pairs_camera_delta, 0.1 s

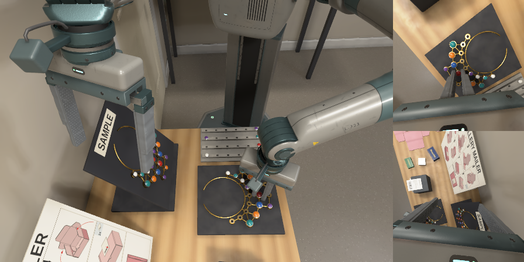R -142 31 423, -5 78 63, -92 -29 28, 128. L 178 174 714, 5 61 79, -89 -33 31, 16. Base. Camera 697, -5 -61 -79

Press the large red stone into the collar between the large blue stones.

R: position x=+0 y=+0 z=+0 | L: position x=-1 y=-2 z=-4 rotation rx=+0.0 ry=+0.0 rz=+0.1 grip=-16 | base forward=+0 left=+0 turn_left=+0.0
